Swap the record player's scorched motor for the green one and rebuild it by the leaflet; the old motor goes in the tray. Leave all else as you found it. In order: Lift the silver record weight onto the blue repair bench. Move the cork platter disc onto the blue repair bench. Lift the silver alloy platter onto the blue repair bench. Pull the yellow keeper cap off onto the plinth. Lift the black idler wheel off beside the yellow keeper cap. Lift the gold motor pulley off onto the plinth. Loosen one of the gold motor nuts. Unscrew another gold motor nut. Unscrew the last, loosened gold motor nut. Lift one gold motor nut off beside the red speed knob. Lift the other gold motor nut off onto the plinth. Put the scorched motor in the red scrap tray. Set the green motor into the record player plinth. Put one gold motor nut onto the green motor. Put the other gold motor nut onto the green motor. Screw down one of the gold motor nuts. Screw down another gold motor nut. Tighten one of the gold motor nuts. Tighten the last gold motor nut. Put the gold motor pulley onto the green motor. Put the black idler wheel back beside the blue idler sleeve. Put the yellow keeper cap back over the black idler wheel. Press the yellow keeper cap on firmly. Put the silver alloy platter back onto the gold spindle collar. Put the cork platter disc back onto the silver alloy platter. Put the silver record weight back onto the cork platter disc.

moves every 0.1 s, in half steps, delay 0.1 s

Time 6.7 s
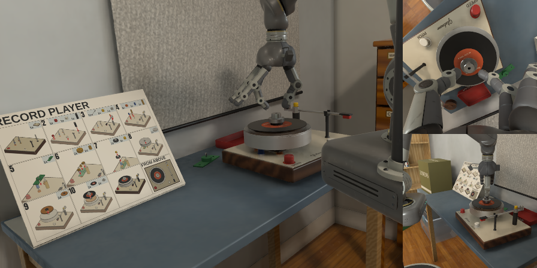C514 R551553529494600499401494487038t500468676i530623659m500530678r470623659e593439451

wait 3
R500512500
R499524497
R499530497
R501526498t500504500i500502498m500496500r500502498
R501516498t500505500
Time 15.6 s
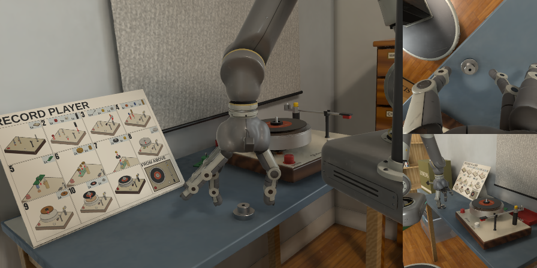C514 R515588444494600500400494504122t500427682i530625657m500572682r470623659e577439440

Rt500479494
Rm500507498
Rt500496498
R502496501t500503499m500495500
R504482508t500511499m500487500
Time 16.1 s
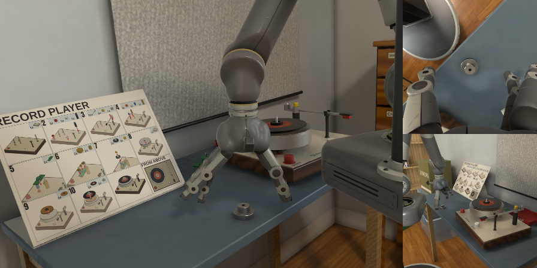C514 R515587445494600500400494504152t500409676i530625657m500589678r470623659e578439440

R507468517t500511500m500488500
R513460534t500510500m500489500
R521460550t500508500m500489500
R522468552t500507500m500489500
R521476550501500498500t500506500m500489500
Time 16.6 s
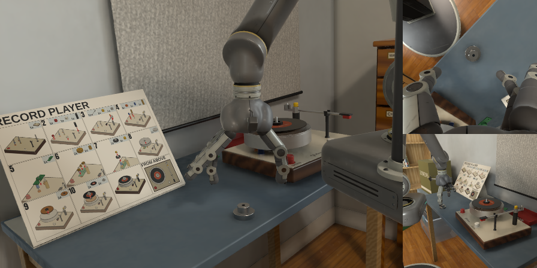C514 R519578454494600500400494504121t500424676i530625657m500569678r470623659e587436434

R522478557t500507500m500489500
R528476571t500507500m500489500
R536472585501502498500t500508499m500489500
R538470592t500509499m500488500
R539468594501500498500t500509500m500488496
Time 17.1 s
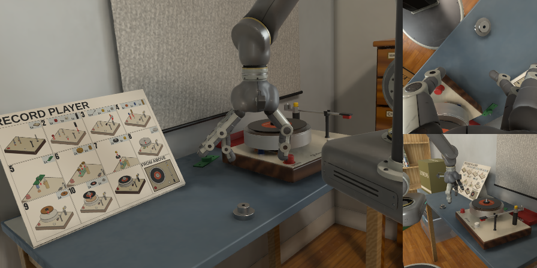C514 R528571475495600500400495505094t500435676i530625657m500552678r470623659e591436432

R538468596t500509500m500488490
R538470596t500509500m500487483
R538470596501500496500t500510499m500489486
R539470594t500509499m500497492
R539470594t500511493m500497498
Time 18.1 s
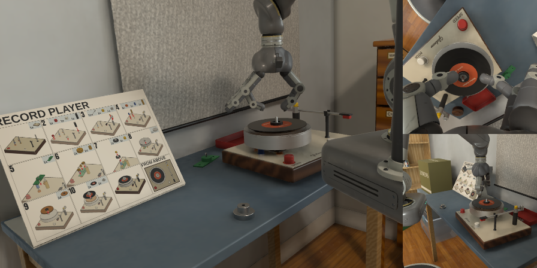C514 R548556523497600500400497504041t500464662i530624657m500528659r470621660e592438448

R518514545t500499497m500501500
R514526533t500502495i500501499
R507532517t500504495
R502522505t500499500m500499500
Rt500504500i500501499m500491497r500500499
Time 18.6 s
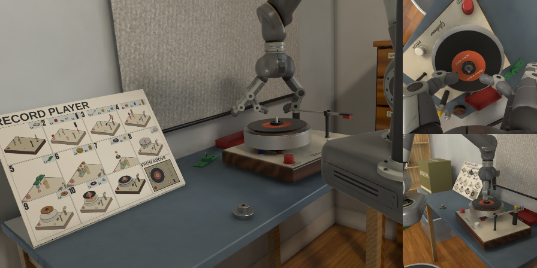C514 R550562529497600500400497504042t500465658i530622659m500530660r470622659e591441455

Rt500502500i500503497m500501500r500504497
Rm500503501
Rr500503497
Ri500505496r500503497
hold
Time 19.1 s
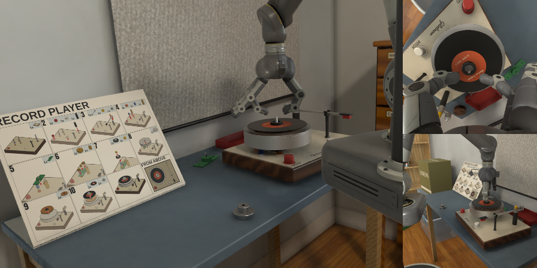C514 R550562529497600500400497504040t500467658i530622659m500530660r470621660e591440455

Ri500502498r500505496
hold
Rr500502498
hold
R500502500
R501512498
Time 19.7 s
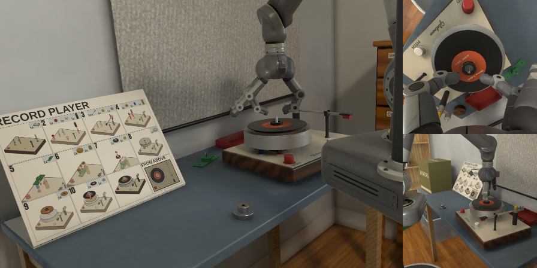C514 R550562529497600500400497504040t500467658i530625657m500530660r470625657e591440455

R499522497
R499526497
R501526496t500505500m500496500
R501518496t500506500m500495500
Rm500495500
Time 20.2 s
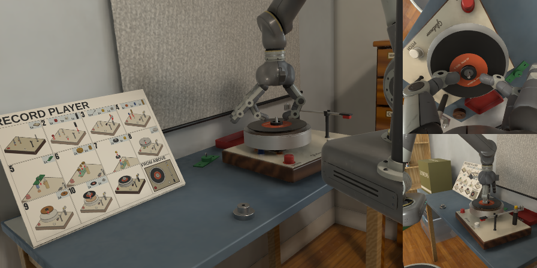C514 R550568529497600500400497504036t500469658i530625657m500529660r470625657e590441458

Rt500503500m500495500
Rt500498500m500495500
Rm500495500
Rt500500499m500498499
Rt500505498i500496504m500494497r500496504
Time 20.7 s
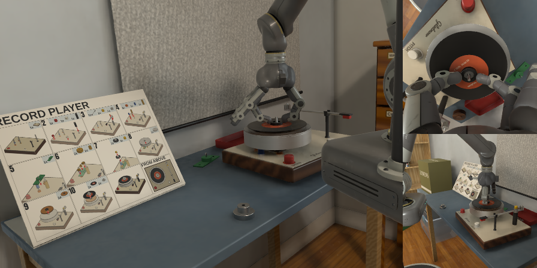C514 R550568529497600500400497504029t500470658i530625657m500522660r470625657e590441458

Rt500508496i500493506m500490494r500493506
Rt500509496i500493506m500487493r500493506
Rt500510496i500492506m500486493r500492506
Ri500492506r500492506
Ri500492506r500492506
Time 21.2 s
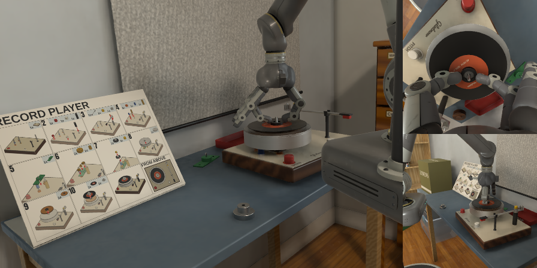C514 R550568529497600500400497504028t500471658i530615665m500522660r470615665e590441458

Ri500492505r500492505
Ri500492505r500492505
hold
Ri500494504r500494504
R500498500
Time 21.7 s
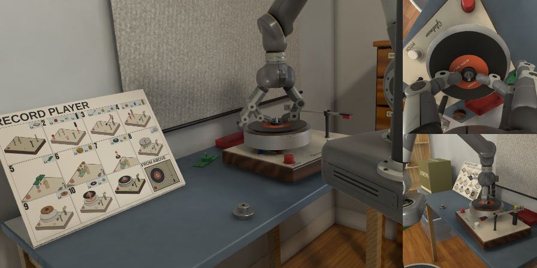C514 R550568529497600500400497504028t500471658i530605672m500523660r470605672e590441458

R500486500
R500470500i500500499r500500499
R500454500
R499442497i500500499r500500499
R488446485i500496502r500496502
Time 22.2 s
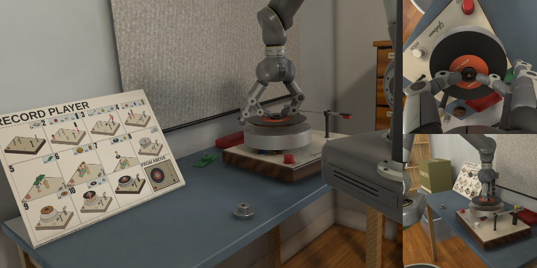C514 R550561529497600500400497504028t500471658i530601673m500522660r470601673e592440453

R477460469i500494503r500494503
R463484449
R451504434
R445516428
R442520424
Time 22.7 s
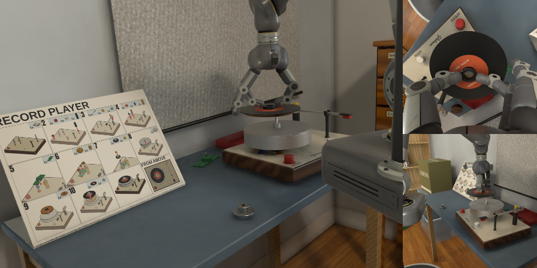C514 R541555516497600500400497504028t500471658i530596676m500522660r470596676e591437444

R443520422
R443522422
R443522422
R444522423
R447522428
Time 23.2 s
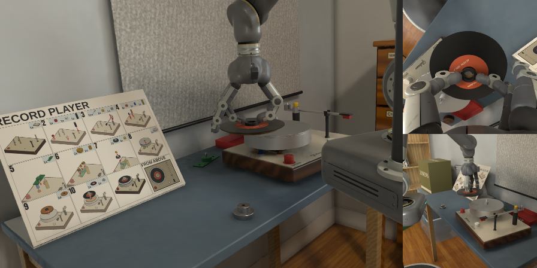C514 R523562493498600501400498504028t500471658i530595676m500522660r470595676e588437441

R452522437
R464532451
R477542469
R488548485
R496552494
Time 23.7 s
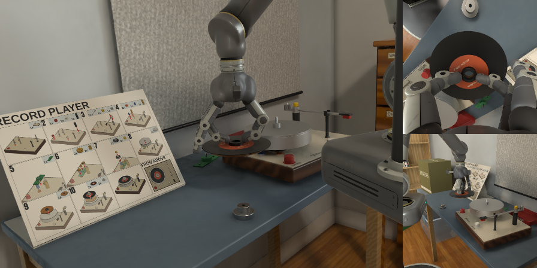C514 R514570481498600500400498504028t500471658i530595676m500523660r470595676e582439445

R501554498
R502554501
R502554501
R500552500
R500544500
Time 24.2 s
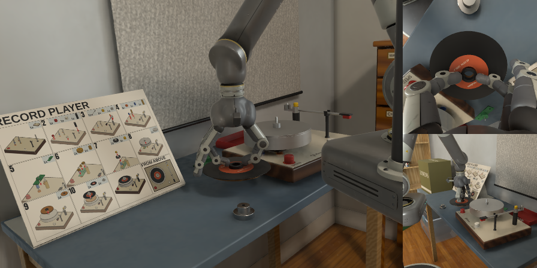C514 R514586481497600500400497504028t500471658i530595676m500522660r470595676e575443454

R500532500
R500516500
hold
hold
hold
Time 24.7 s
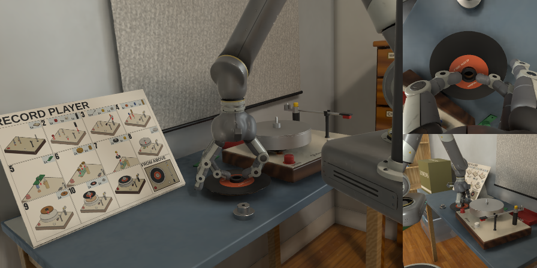C514 R514592481497600500400497504028t500471658i530595676m500522660r470595676e572445457

hold
R501510498499500497500
R502522494
R499524496
R501518498t500508497m500489496
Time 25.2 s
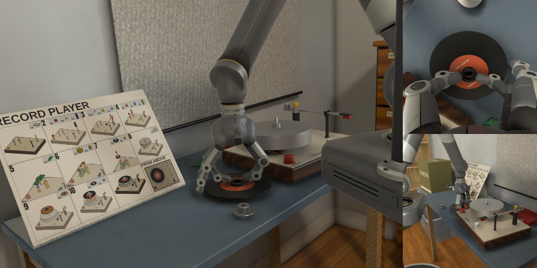C514 R514595480498600499400498504028t500471658i530595676m500522660r470595676e570447459

R500510500t500503499m500496499
R500504500t500499500m500501500
Rt500498500m500502500
Rt500496500m500504500
Rt500495500m500505500
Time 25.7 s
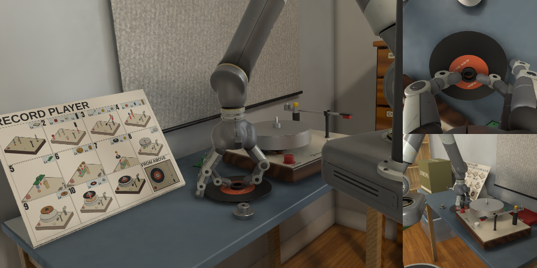C514 R514597480498600500400498504033t500469658i530595676m500525660r470595676e569447459

Rt500495500i500507497m500507500r500512493
Rt500498500i500522487m500505500r500516491
Ri500519488r500526483
R500496500t500501500i500515489
R502482501i500511491
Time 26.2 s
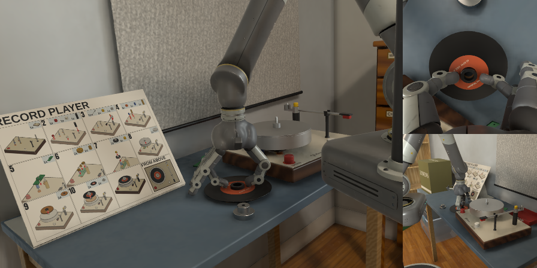C514 R514597480498600500400498504041t500466658i530615664m500531660r470620661e569447459

R502462501i500509493
R503440503r500502498
R506426508
R515426522i500501499
R527432537t500504500m500496500
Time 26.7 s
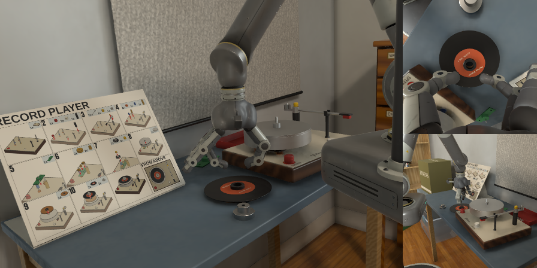C514 R516581483498600500400498504041t500467658i530624657m500531660r470624657e579441450

R538442556t500503499i500499501m500496498r500499501
R546452567500502500500t500503500i500501500m500497500r500500499
R554462576t500502499i500499501m500496499r500499501
R559470580500500500500t500505498i500496504m500492497r500494505
R558474582t500500499i500499500m500499500r500501500
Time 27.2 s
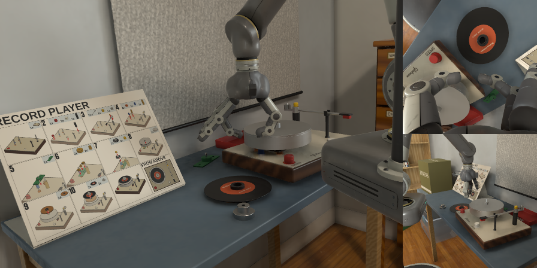C514 R529568501497600500400497504030t500471657i530623659m500524659r470623659e588438447

R558476582500500500500t500503499i500499500m500495499r500497502
R558476582t500499501i500503497m500504502r500503497
R557478579502500501500
R551484571t500499501
R543492558502500501500r500502499
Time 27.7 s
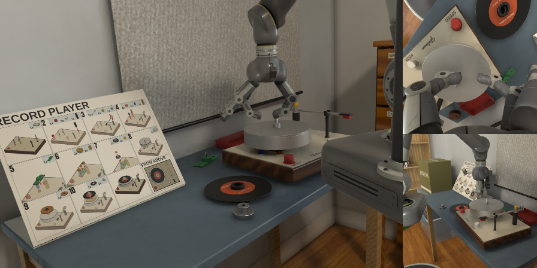C514 R545562523496600500400496504031t500472657i530624657m500526660r470624658e591439452

R530506542
R518514528
R509512512
R503504503500502500500
hold
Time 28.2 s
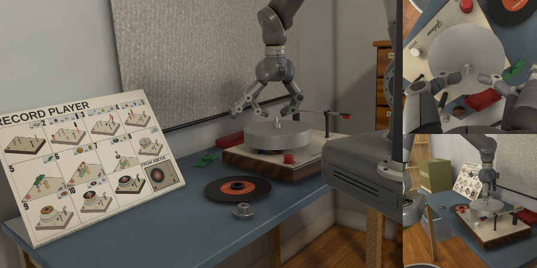C514 R550564529496600500400496504032t500471658i530624657m500526660r470625657e592441456

hold
hold
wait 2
R501516498
R499534497
R499540497
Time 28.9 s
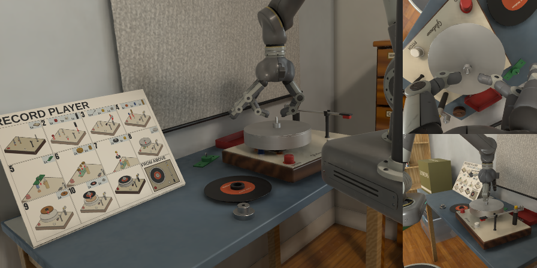C514 R550566529496600500400496505032t500471658i530624657m500526660r470625657e591441458

R501536498t500505500m500496500
R501522498t500506500m500495500
hold
R498504499t500498500m500495500
R498504499m500495500
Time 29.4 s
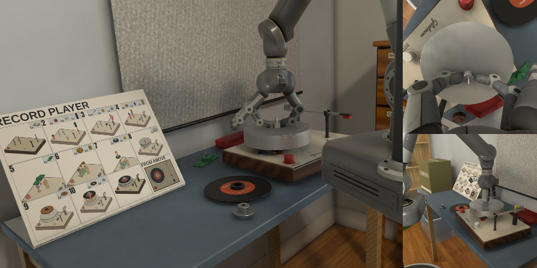C514 R550572529496600500400496505023t500475657i530624657m500522660r470625657e591442460

Rt500497501m500495500
Rm500495500
Rm500495500
Rm500495500
Rt500508498i500497502m500489494r500498502
Rt500516493i500494505m500478485r500495505
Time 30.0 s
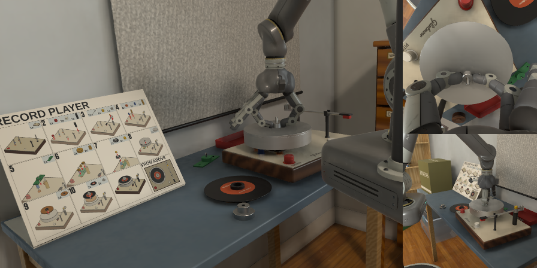C514 R549572529496600500400496505018t500473657i530624657m500514660r470625657e591442460

Rt500523488i500492506m500470477r500492507
Rt500520489i500492506r500492507
Rt500522489i500492506m500468477r500492506
Ri500492505r500492506
Rt500521489i500492505r500493505
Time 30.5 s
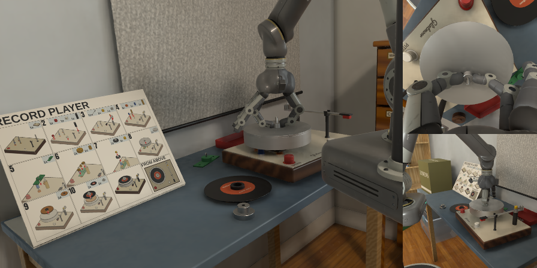C514 R549572529496600500400496505015t500477656i530613666m500514660r470614666e591442460

Ri500492505r500493504
Ri500493504r500496502
Ri500493504r500496502
R500500500i500493504r500494503
R500488500
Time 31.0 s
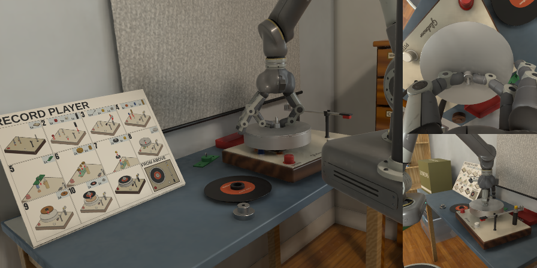C514 R550572529496600500400496505015t500477657i530601673m500515660r470604672e591442460

R498470499i500494503r500494503
R498448499r500495503
R500432500
R500428500
R500424500
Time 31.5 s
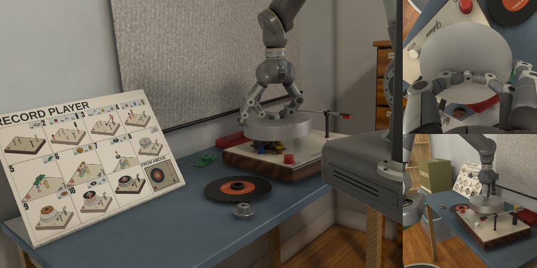C514 R549561529495600500400495505014t500477657i530599674m500514660r470599675e592440453

R500424500r500498500
R499428497
R494434494
R486444486r500495502
R469468468
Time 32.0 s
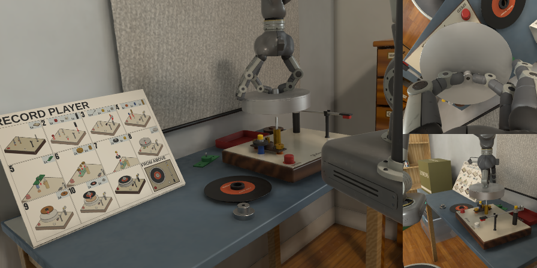C514 R549543528495600501400495505014t500477657i530599674m500514660r470599674e594437445

R452496449
R442520437
R439532434
R437534433
R435532432
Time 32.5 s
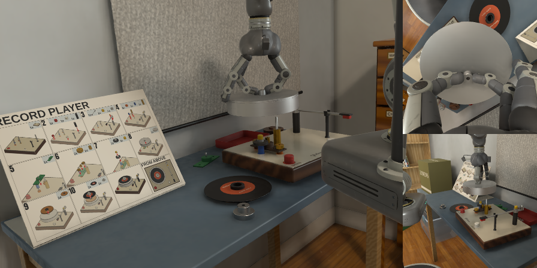C514 R532547511496600500400496505014t500477657i530599674m500514660r470599674e592437441

R435532431
R437534431
R437534433
R435532432
R435532432
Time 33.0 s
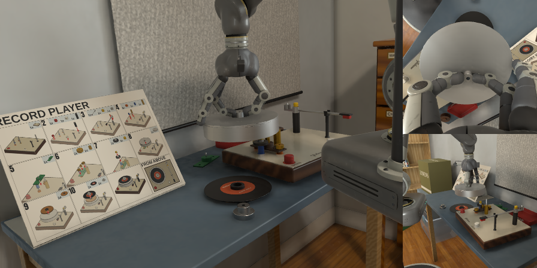C514 R514558492496600500400496505014t500477657i530599674m500514660r470599674e586438443

R435532431
R437532431
R437532431
R435532432
R435532432
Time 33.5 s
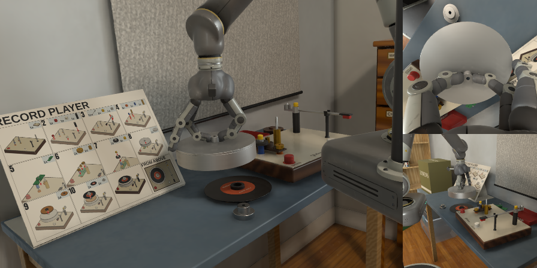C514 R496568473496600500400496505014t500477657i530599674m500514660r470599674e575442449

R435532431
R437532431
R439532434
R441530439
R451526447
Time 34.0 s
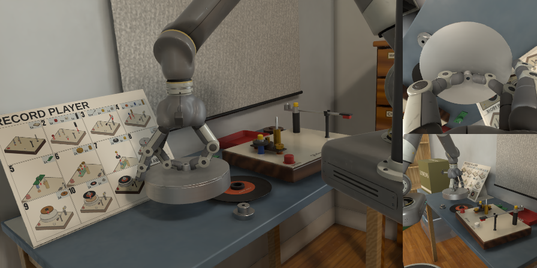C514 R480578457496600500400496505014t500477657i530599674m500514660r470599674e559449451

R462524459
R476522472
R486520485
R494510494
hold
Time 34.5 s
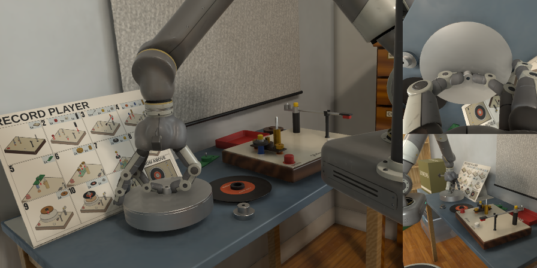C514 R471585448496600500400496505014t500477657i530599674m500514660r470599674e550453451

hold
hold
hold
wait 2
R503494499
hold
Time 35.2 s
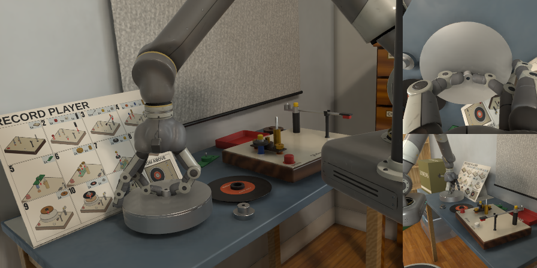C514 R471585448496600500400496505014t500477657i530599674m500514660r470599674e551453451

hold
hold
R499506497
R499518496499500502500
R501520498
R502518501t500517491i500497502m500475483r500497502
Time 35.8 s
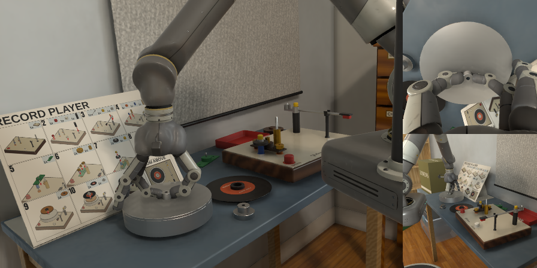C514 R471588447495600500400495505014t500477657i530599674m500514660r470599674e549454452

R502510501t500506497i500499501m500490495r500499501
R500502500t500499500i500499500m500500501r500499500
R502504501500500500500t500498500i500499500m500501500r500499500
R502504501t500497500m500503499
R502502501t500496500m500504499
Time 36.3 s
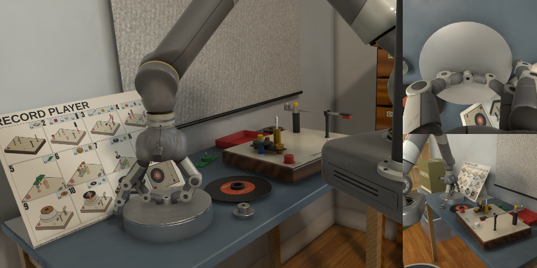C514 R471590447494600500400494505019t500474657i530599674m500516661r470599674e548455452

Rt500491502i500511494m500512499r500511494
R502500501t500491502i500515491m500510500r500515491
R502498501t500492502i500521487m500506500r500520487
Rt500494502i500515489r500515489
Ri500510492r500510493
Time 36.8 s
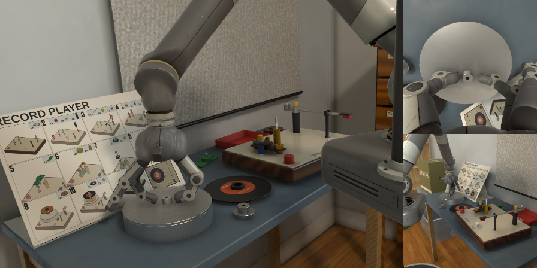C514 R471590448494600500400494505038t500466658i530619661m500526660r470619661e549455452

Rt500498501r500505496
hold
Rt500500501r500501499
Rt500501501i500501499
hold
Rt500502500
R500500500
R505490504t500502500
R511474512t500503500m500498500
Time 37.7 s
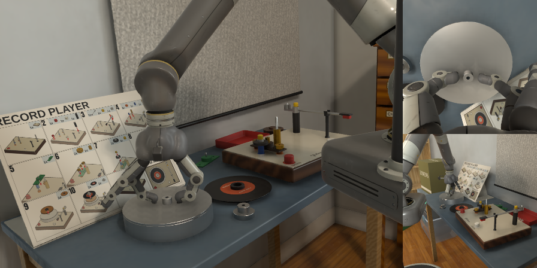C514 R472589448495600500400495505037t500467658i530624657m500526660r470625657e549454452

R527466531500504500500t500506500m500497500
R546468550500512500500t500506500m500497500
R561474568500516500500
R569478575500518500500t500500499
R570480578500516500500t500504497i500497503m500490496r500496503
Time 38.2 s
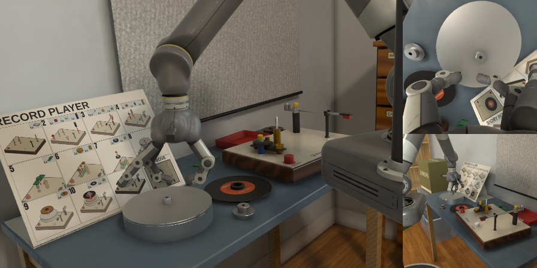C514 R483581460494600501401494514028t500472658i530624657m500523660r470625657e563447452

R569482580501516498500t500502500i500501500m500499500r500501500
R569482580501516498500t500505498i500497503m500492497r500498502
R570482578501518498500t500501501i500501499m500505502r500502498
R572480578501518498500
R572480578498516499500
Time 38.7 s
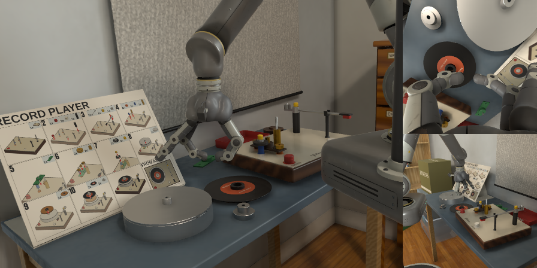C514 R503576482494600502405494530021t500476657i530623658m500519659r470623658e576442451

R569480580500516500500
R569482580501516498500
R570482578501516498500
R571480580501518498500
R567482575501518498500
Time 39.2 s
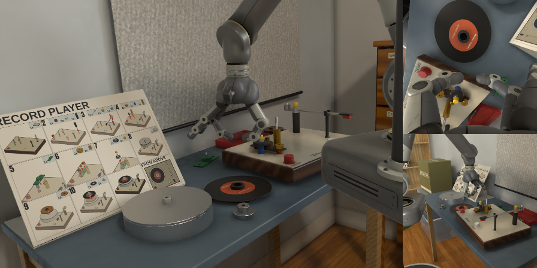C514 R522571504495600502410494544025t500475658i530624657m500523660r470624657e585440451

R561486568501518498500
R547496553500512500500
R532506537
R517508519
R506504506
